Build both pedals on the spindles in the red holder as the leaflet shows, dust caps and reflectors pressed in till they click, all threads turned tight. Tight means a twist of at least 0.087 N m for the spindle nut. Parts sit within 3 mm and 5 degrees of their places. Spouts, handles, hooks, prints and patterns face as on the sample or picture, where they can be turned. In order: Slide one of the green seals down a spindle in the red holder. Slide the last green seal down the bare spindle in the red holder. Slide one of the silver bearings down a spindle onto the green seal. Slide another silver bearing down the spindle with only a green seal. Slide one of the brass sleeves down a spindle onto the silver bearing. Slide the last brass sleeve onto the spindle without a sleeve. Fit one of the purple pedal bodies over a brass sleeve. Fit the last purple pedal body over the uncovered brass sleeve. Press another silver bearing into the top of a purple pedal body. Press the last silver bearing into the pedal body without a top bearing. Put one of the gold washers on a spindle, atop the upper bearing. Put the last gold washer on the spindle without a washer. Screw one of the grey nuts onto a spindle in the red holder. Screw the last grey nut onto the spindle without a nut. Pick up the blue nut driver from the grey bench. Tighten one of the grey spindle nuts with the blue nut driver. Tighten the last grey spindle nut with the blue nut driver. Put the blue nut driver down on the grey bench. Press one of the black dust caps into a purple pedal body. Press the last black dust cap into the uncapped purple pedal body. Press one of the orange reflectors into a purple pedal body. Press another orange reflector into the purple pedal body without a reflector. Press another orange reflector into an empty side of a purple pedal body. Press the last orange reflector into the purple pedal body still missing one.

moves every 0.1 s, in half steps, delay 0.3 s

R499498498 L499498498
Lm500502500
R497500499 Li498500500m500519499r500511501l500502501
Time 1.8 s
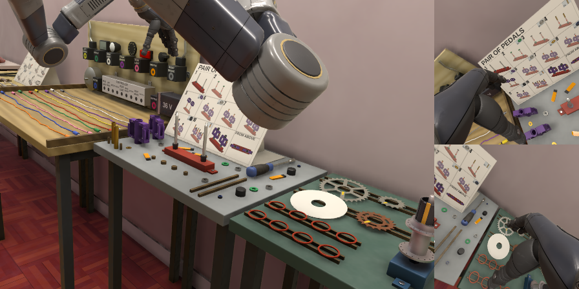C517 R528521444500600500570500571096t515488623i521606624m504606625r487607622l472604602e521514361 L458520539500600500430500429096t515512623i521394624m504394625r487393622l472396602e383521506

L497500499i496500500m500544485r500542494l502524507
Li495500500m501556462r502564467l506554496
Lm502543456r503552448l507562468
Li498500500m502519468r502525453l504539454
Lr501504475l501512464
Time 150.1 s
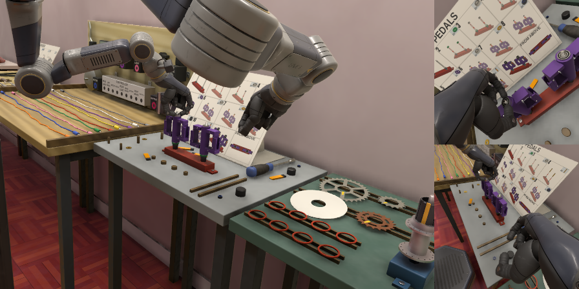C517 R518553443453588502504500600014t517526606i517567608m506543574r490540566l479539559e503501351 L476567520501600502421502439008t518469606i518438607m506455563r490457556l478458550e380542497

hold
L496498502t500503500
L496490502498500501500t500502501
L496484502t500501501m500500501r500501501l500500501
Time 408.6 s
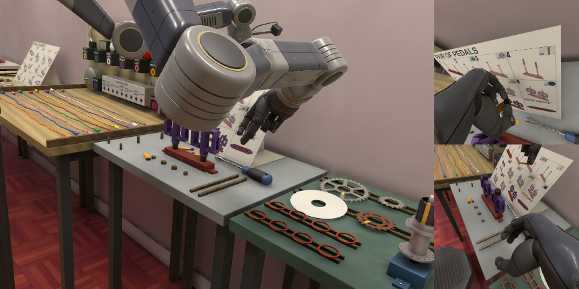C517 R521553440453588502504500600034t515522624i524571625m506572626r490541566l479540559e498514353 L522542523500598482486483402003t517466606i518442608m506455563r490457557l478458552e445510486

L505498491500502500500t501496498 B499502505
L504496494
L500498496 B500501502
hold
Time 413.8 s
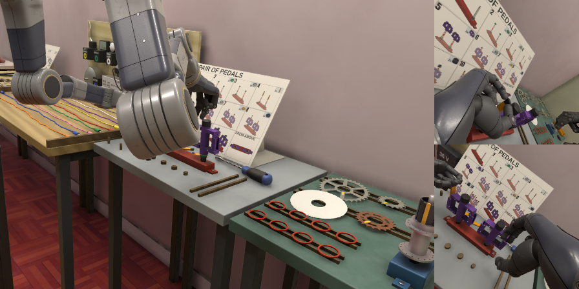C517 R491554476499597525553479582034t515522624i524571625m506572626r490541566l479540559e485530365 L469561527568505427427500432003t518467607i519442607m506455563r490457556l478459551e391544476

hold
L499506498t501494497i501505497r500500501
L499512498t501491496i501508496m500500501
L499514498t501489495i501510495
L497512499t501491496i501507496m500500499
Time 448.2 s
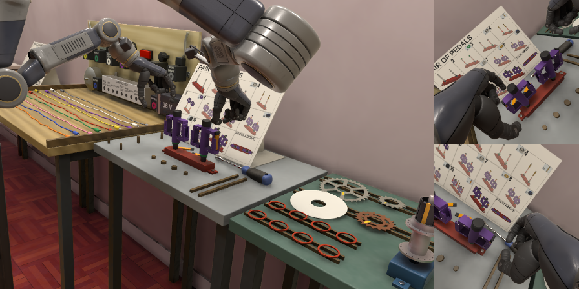C517 R509560481483598510560502580005t517533606i518561608m507543574r490540566l478539560e519509377 L462554515520598496411516457046t515495622i515411623m506456574r490460566l478461560e378544462

R519488430506468515500e503402434 L560498536495534513500
R521488429506470515500e490426444 L559498534496534512500
R518486428506470515500e475460450 L556500531496534512500
R516484429506468515500e468488459 L548508528496534512500
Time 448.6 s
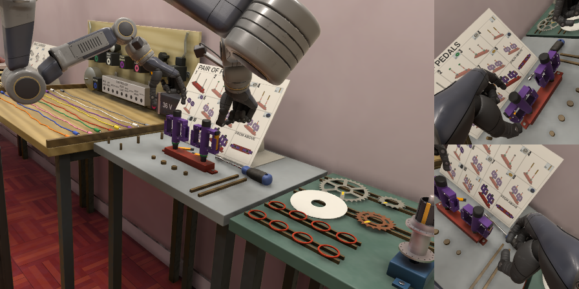C517 R512558469473596509543503590005t517533606i518561608m507543574r490540566l478539560e518493361 L472555521510599490403507476049t515497624i515409625m506456574r490460566l478461560e382541495

R515484431506468515500e468508470 L540520523496534510500
R513488441506470515500e475518480 L528536515496534510500
R508490451505474513500e483518490 L516548508496532510500
R505492465503482507500e492508497 L506558504498532512500
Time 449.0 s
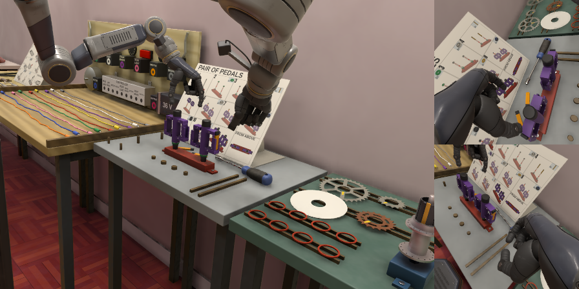C517 R516555453461592506521503598005t517533606i518561608m507543574r490540566l478539560e511488351 L484556528496599486400496502049t515497624i515410625m506456574r490460566l478461560e393530515

R502494480502490504500e497504499 L501566502498534512500
R498496490501494502500e501504502 L500568500496534512500
Re503500501 L499566498496532512500
R497500499500500500500 L499558498497528510500
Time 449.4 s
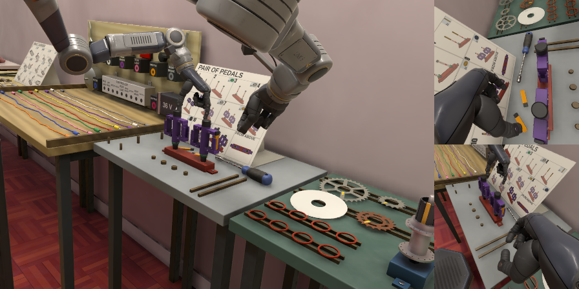C517 R518553444454589502505500600005t517533606i518561608m507543574r490540566l478539560e508491349 L487567529483598486405488527049t515497624i515410625m506456574r490460566l478461560e401524520

L498550501497524508500
L498534501498518505500
L497518499499510503500
L496508500501504502500
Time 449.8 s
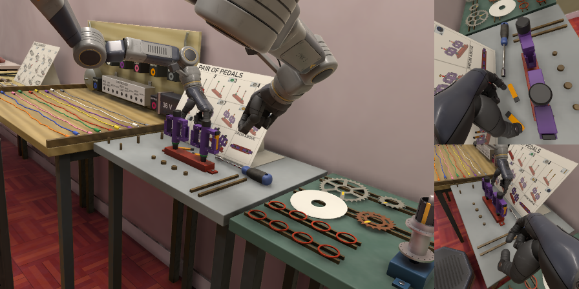C517 R518553443453588502504500600005t517533606i518561608m507543574r490540566l478539560e508491349 L487581529472595488415481549049t515497624i515410625m506456574r490460566l478461560e412518520

R496498502
L497498499
hold
hold
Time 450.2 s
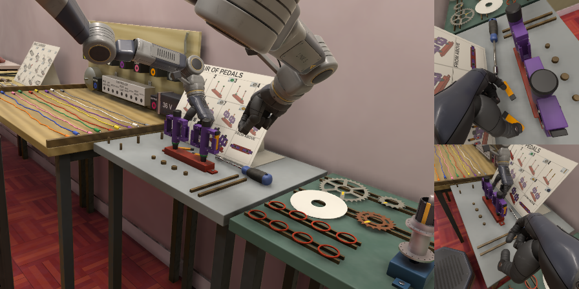C517 R518553443453588502504500600005t517533606i518561608m507543574r490540566l478539560e508491349 L487585530469594490419479555049t515497624i515410625m506456574r490460566l478461560e416517520

L496500500
L496508500
L496516500
L495520498
L495522498
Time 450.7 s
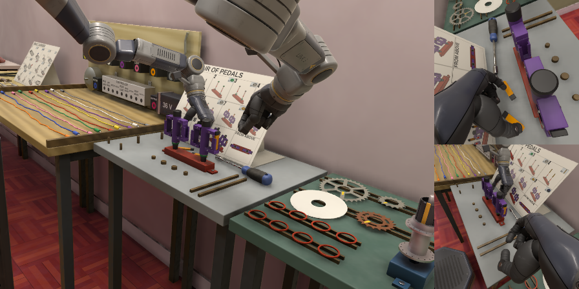C517 R518553443453588502504500600005t517533606i518561608m507543574r490540566l478539560e509491349 L487586530469594490419479555049t515497624i515410625m506456574r490460566l478461560e416517519

L496516500
L496508500
L497504499
L496504500
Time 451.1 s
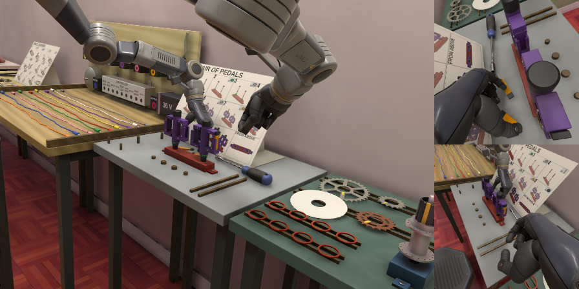C517 R518553443453588502504500600005t517533606i518561608m507543574r490540566l478539560e509491349 L487590529469594490419479555049t515497624i515410625m506456574r490460566l478461560e417517518

L491504504
L483502507
L474502511
L466504512
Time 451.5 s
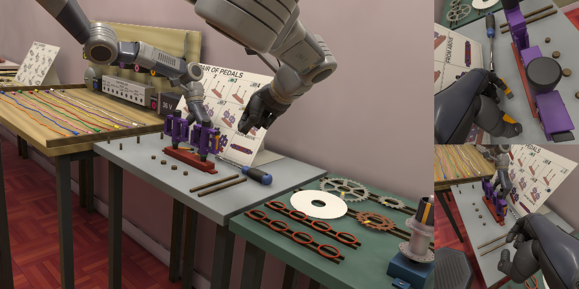C517 R518553443453588502504500600005t517533606i518561608m507543574r490540566l478539560e509491349 L487591529469595490419480555049t515497624i515410626m506456574r490460566l478461560e417517518

L462504513
L463502515
L465504514i500502500
L465504514
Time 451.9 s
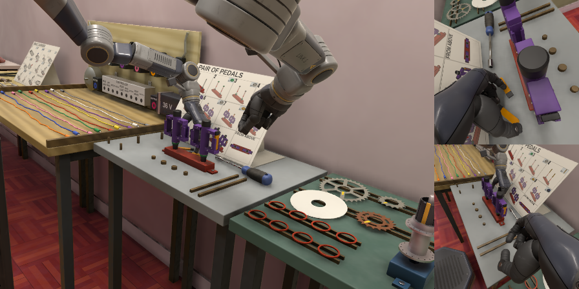C517 R518553443453588502504500600005t517533606i518561608m507543574r490540566l478539560e509491349 L482591532470595490419480555050t515497624i515408625m506456574r490460566l478461560e412520520

L465502514
L464502513i500502500
L464502513
L465502514i500502500e478500509
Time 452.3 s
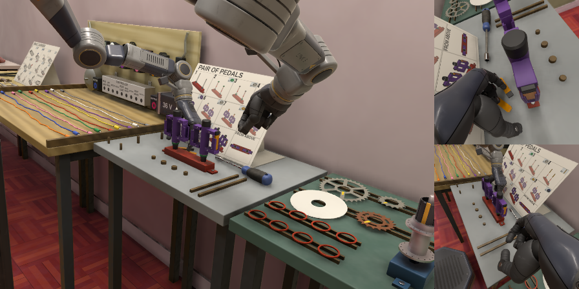C517 R518553443453588502504500600005t517533606i518561608m507543574r490540566l478539560e509491349 L476591535470595490419480555049t515497624i515409625m506456574r490460566l478461560e406522520

L465502514
L465502514
L467502514
L467502514
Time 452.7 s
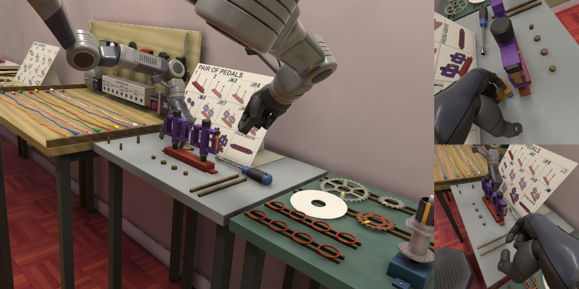C517 R518553443453588502504500600005t517533606i518561608m507543574r490540566l478539560e509491349 L469591538469595490419480555049t515497624i515410625m506456574r490460566l478461560e401523521

L465502514
L465502514
L467502514
L467502514i500501501
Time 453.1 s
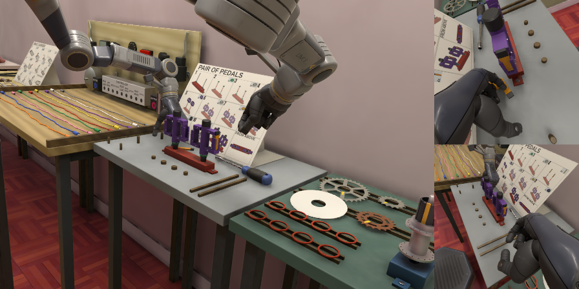C517 R518553443453588502504500600005t517533606i518561608m507543574r490540566l478539560e509491349 L463591541469595490419480555049t515497624i515410625m506456574r490460566l478461560e396524522

L471502510
L479502506
L486504503
hold
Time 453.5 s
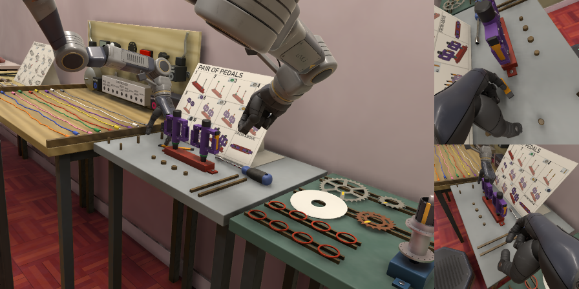C517 R518553443453588502504500600005t517533606i518561608m507543574r490540566l478539560e509491349 L457591544470595490419480555049t515497624i515410625m506456574r490460566l478461560e392525522

hold
Li500499499
L496502500
L496496500
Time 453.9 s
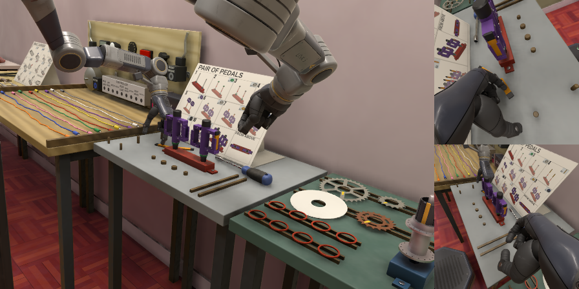C517 R518553443453588502504500600005t517533606i518561608m507543574r490540566l478539560e509491349 L455591545470595490419480555048t515497624i515411626m506456574r490460566l478461560e392525522

L496486500
L497480499
L497482499
L497488499
hold
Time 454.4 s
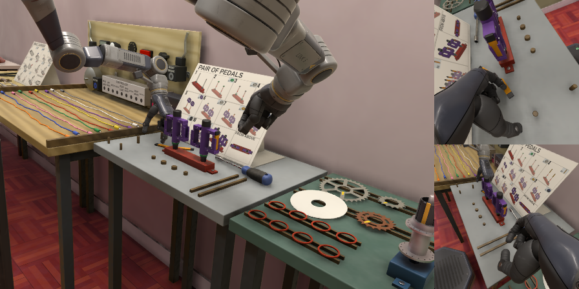C517 R518553443453588502504500600005t517533606i518561608m507543574r490540566l478539560e509491349 L455588545469595490419479555049t515497624i515410625m506456574r490460566l478461560e391525522

hold
hold
L497500499499496498500t501496496i500507490
L499500498499492498500t501490489i501512482
L499500498499484498500t501488483i501511484
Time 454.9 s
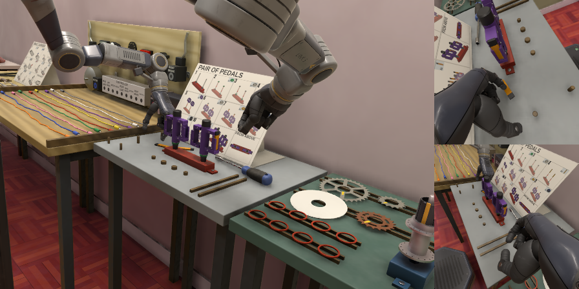C517 R518553443453588502504500600005t517533606i518561608m507543574r490540566l478539560e509491349 L455587545469594490419479555049t515497624i515410625m506456574r490460566l478461560e391525522

L499500498498476496500t500491486i501509491
L499502498498470494500t500491491i501510498
L499502498498468494500t500491497i501510500
L498502496498466494500t501490499i501505500
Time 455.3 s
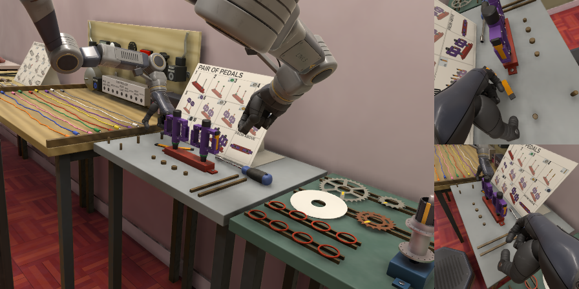C517 R518553443453588502504500600005t517533606i518561608m507543574r490540566l478539560e509491349 L455587545472595486413481545029t517484609i516424608m506456574r490460566l478461560e389527520

L497502499497464493500t500497500i500501500
L499502498497464493500t500501500i500502499m500500499r500500499l501500499
L499502498498466494500t500504500i500502500m499500500r500499500l501500500e479518470
L498502496498466494500t500498500m500500501r500499500
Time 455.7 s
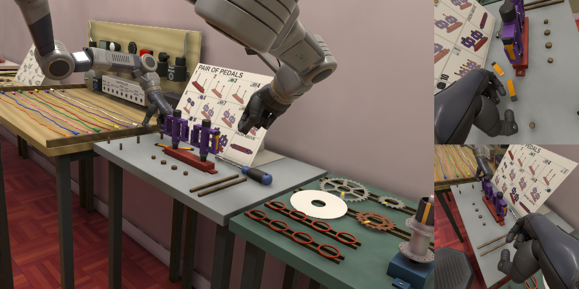C517 R518553443453588502504500600005t517533606i518561608m507543574r490540566l478539560e509491349 L456588544481596477403486521015t517474606i517432608m506456574r490460566l478461560e384532513

L498502496498466494500t501496500m500500501r500500501
L499504498498466494500
L499504498498464494500t500498499i500503499m500500499r500500499
L498502496498464494500t500499500i500501500m500500499r500500499
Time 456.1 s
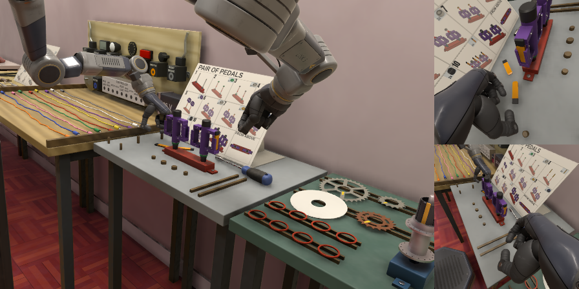C517 R518553443453588502504500600005t517533606i518561608m507543574r490540566l478539560e509491349 L456589544492596472401490495015t517475606i517434608m506457575r490459566l479461560e380537506

L498502496498466494500t500498499i501503499l500500499
L498502496498466494500t500500501i500499500m500500501l499500500
L498502496500466494500m500500501r500500501l500500501
L498502496500466494500l500500501
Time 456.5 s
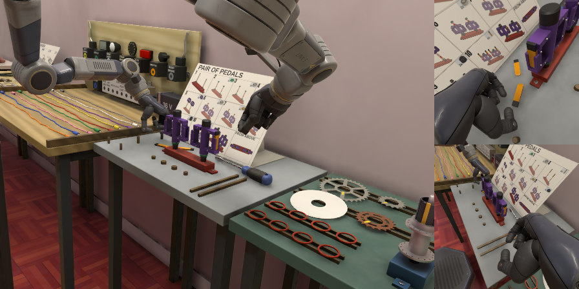C517 R518553443453588502504500600005t517533606i518561608m507543574r490540566l478539560e509491349 L457589543504595469405494469011t517472606i518435607m506457574r490460566l479461559e378541496

L498502494498466494500
L498502496497464493500
L498504496497464493500
L498504496498466494500
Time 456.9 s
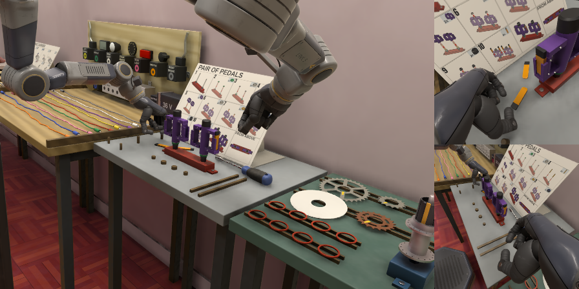C517 R518553443453588502504500600005t517533606i518561608m507543574r490540566l478539560e509491349 L457590542516594471416497445012t517472607i518434607m506457574r490460566l479461560e378543485

L498502496498466494500
L500502494498466494500
L500504494498466494500
L500502496498468494500
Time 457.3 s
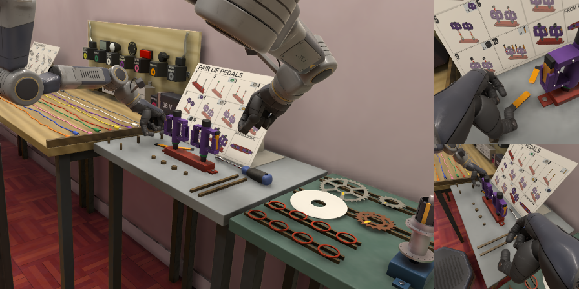C517 R518553443453588502504500600005t517533606i518561608m507543574r490540566l478539560e509491349 L458591542528593475434499425012t517472607i518434607m506457574r490460566l479461560e378544474

L498502496498474496500
L498502496499482498500
L499502498499488498500
L499500498
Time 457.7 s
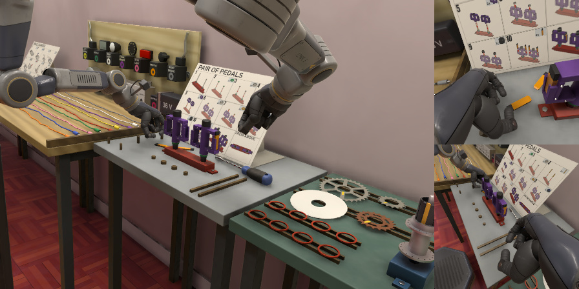C517 R518553443453588502504500600005t517533606i518561608m507543574r490540566l478539560e509491349 L458591541537591481453500412012t517472607i518434607m506457574r490460566l479461560e379544467

hold
hold
hold
L496506500
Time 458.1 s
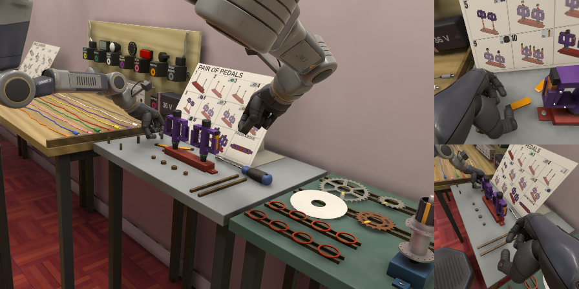C517 R518553443453588502504500600005t517533606i518561608m507543574r490540566l478539560e509491349 L459592541538591482458500409012t517472607i518434607m506457574r490460566l479461560e379544465

L497516497
L497524497
L497526499
L498524501
L497518499t500495500i500504501
L497512499
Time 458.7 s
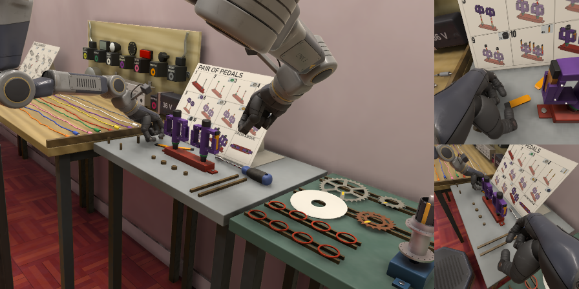C517 R518553443453588502504500600005t517533606i518561608m507543574r490540566l478539560e509491349 L459595540538591482458500409012t517472607i518434607m506457574r490460566l479461560e379544465

L497508499i500505500
Lt500497500i501505500
Li501505500
Li501505500
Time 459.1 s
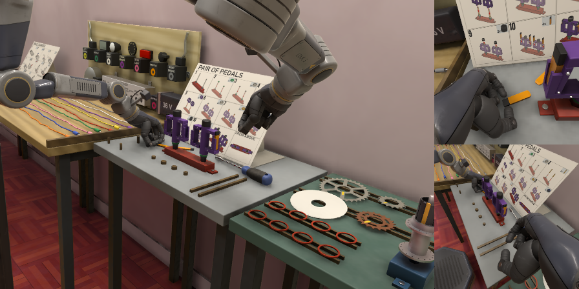C517 R518553443453588502504500600005t517533606i518561608m507543574r490540566l478539560e509491349 L459599541538591483458500409007t518469607i518437608m506457574r490460566l479461560e379544466

Lt499498500i500505500
Lt499500499i500502499r500500499l500500499
Lt499497498i500503498m500500498r500500498l500500498
Lt500497498m500500497r500500497l501500497
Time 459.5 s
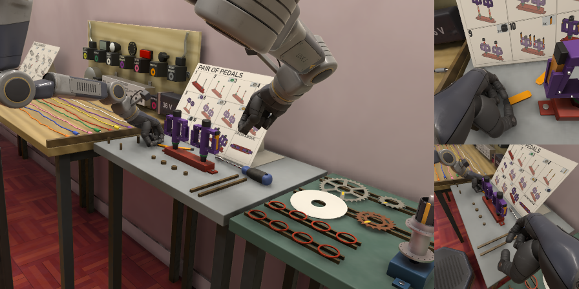C517 R518553443453588502504500600005t517533606i518561608m507543574r490540566l478539560e509491350 L459599541538591483458500409003t518468606i519442608m506457574r490460566l479461560e379544466

L497504497t500495498i501505498m500500497r500500497
L497500497t500495498i501506498m500500497r500500497l501500497
L496490495501500502500
L495478489502500506500t500494498i501507497m500500497r500500497l500500498
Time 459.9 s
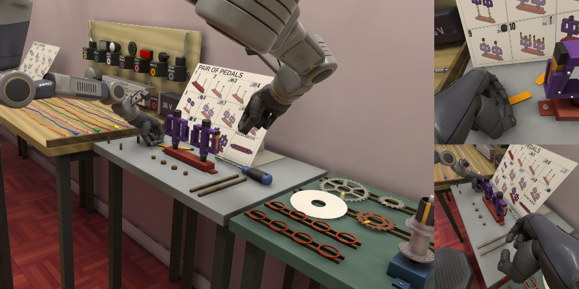C517 R518553443453588502504500600005t517533606i518561608m507543574r490540566l478539560e509491350 L459599541538591483458501409003t518467606i518442608m506457572r490460564l479461558e379544466

L493462477506502510500t500493497i501508496m500500497r500500497l500499498
L490450465511504517500t500496498i501506497m500500497l500499498
L487442453516506524500m500500497r500499498l500499498e502492452
L484436446520506527500t500495497m500500497r500499498l500499498
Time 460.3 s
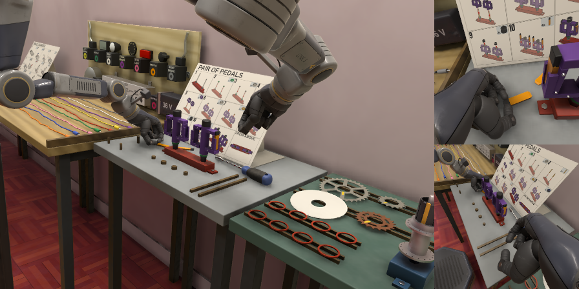C517 R518553443453588502504500600005t517533606i518561608m507543574r490540566l478539560e509491349 L458596539535592484458500409003t518467607i518442608m506457569r490460561l479461555e379544462

L484434444520506528500t500493496i501507496m500500497
L484434444521508530500i501508495m500499498r499499498l500499498
L484434444519508531500t501492496i502509495m500499498
L483434442519506531500t501491495i502510494m500499499
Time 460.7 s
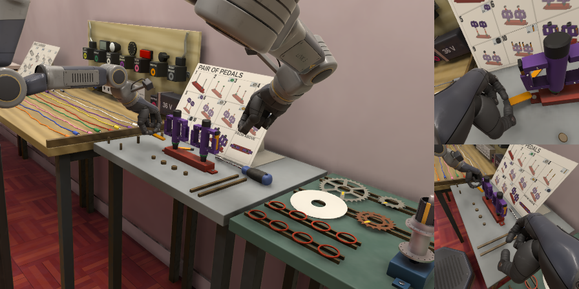C517 R518553443453588502504500600005t517533606i518561608m507543574r490540566l478539560e509491349 L455583529518598495454504411003t518467607i518442608m506457565r490459558l479459553e378541451

L483434442521506530500t500490495m500499499r500499499
L485438441519508531500t500490495
L493450447516508528500r500498499e499512539
L500462452514506524500e510514550
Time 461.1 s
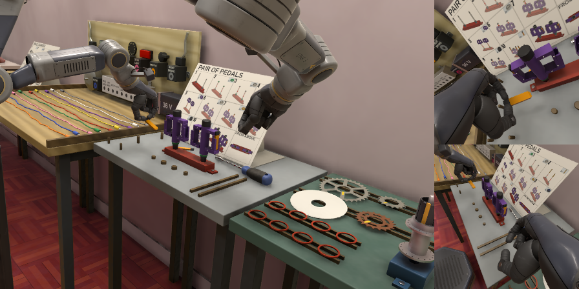C517 R518553443453588502504500600005t517533606i518561608m507543574r490540566l478539560e509491350 L451568517495599511448507415003t518467607i518442608m506455563r490458557l478459551e375540449

L502472458514504523500e519512542
L511484463513504521500e531504507
L519490466512504519500e538494465
L525490466512506519500t501493496i502508496e543484441
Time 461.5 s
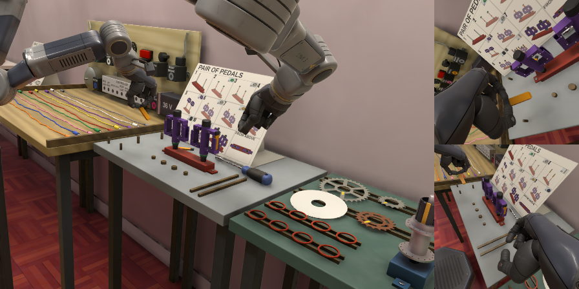C517 R518553443453588502504500600005t517533606i518561608m507543574r490540566l478539560e509491350 L449557506477594524443507418003t518467607i518442608m506455563r490457556l478458551e377543457

L542496472515506522500t500496497i501505497e558476431
L563502481517506525500e576468432
L576502497520508528500t500495497i501506496
L581502514521508530500t500494497i501507496
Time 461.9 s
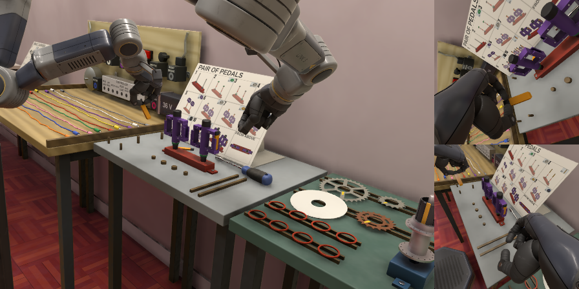C517 R518553443453588502504500600005t517533606i518561608m507543574r490540566l478539560e509491350 L454555500464587534440506420003t518467607i519442608m506455563r490457556l478458551e387540446

L582504525520508528500t500493497i501508496
L580504528520508528500t501492496i502509495e594454492
L573506524519506525500t501491495i502510494e588448492
L562506520515506522500t501490495e577452503
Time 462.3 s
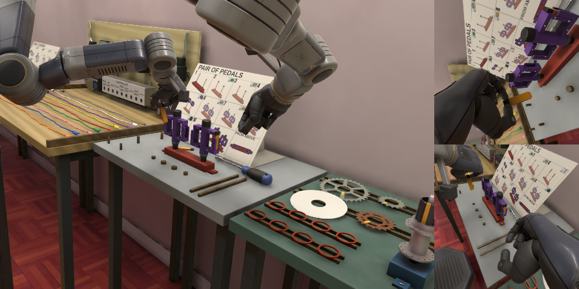C517 R518553443453588502504500600005t517533606i518561608m507543574r490540566l478539560e509491350 L470555501448571548435503424003t518467607i518442608m506455563r490457556l478458551e408531438

L545506514511506517500
L527504508508504510500
L510502504t500491495i502509495
L501500502500502500500t500494497i501507497
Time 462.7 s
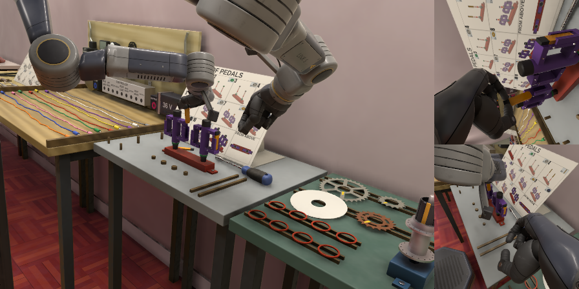C517 R518553443453588502504500600005t517533606i518561608m507543574r490540566l478539560e509491349 L486555506438553558431500427003t518467607i518442608m506455563r490457556l478458551e424521439

Lt500496497i501505497
L496500500500500500500
Lt500496498m500500501
Lr500500501
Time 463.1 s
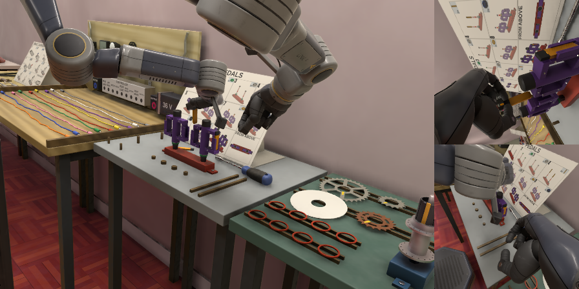C517 R518553443453588502504500600005t517533606i518561608m507543574r490540566l478539560e509491349 L489555507438549561430500428003t518467607i518442609m506455563r490457556l478458551e426520440

L497502499496498500500
L497504497491498499500
L497508497490498497500
L498512496493498499500
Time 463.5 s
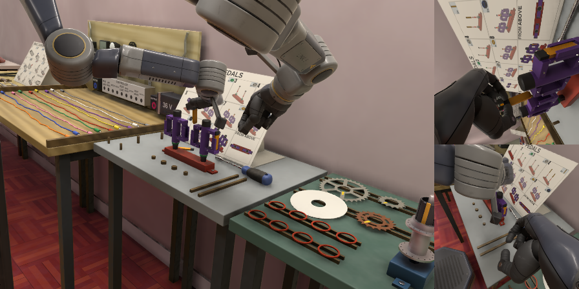C517 R518553443453588502504500600005t517533606i518561608m507543574r490540566l478539560e509491349 L489555507438549560430500428003t518467607i518442608m506455563r490457556l478458551e427520440

L499514498
L499514498
L497514499499500498500
L497514499
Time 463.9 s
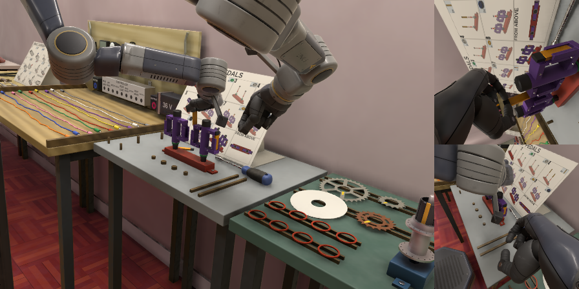C517 R518553443453588502504500600005t517533606i518561608m507543574r490540566l478539560e509491349 L489557506437553556432496427003t518467607i518442608m506455564r490457557l478458551e428519440

L497512499
L498508501
L496504502
hold
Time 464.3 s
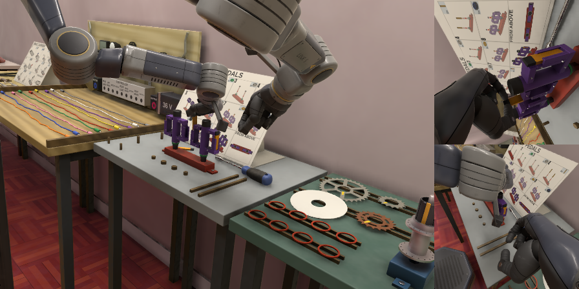C517 R518553443453588502504500600005t517533606i518561608m507543574r490540566l478539560e509491349 L489561506437554556432496427003t518467607i518442608m506455564r490457557l478458551e428520441

hold
L497500499
hold
Lt500495497i501506497r500501500l500500501
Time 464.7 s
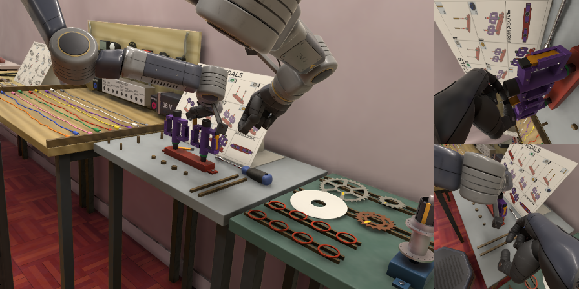C517 R518553443453588502504500600005t517533606i518561608m507543574r490540566l478539560e509491349 L489562506437554556432496427003t518467607i518442608m506455564r490457557l478458551e428520441

L497504499t500492496i502509496
L497510499t500489494i502511494
L498512501r500500499
L498512501
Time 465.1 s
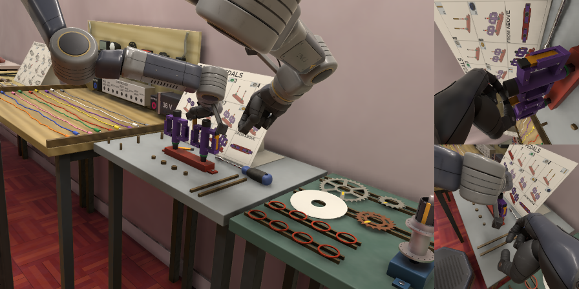C517 R518553443453588502504500600005t517533606i518561608m507543574r490540566l478539560e509491349 L489562506437554556432496427003t518467607i518442608m506455564r490457557l478459551e428520441

L496510500t500495498i501505498
Lt500501500i501500500r500500501
Lt500502500i500498500
Lt501504501i500496500
